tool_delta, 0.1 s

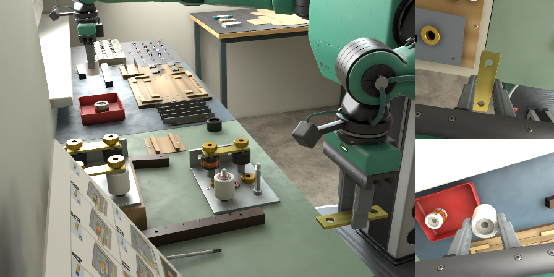R -361 372 1373, -1 100 -1, -18 0 98, 39. L 194 380 556, 0 100 0, -27 0 96, 25. Base. Camera 504, -1 42 91, 100 3 0

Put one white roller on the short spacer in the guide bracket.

R470444498500499500490 L500500500500500500492 B500500500
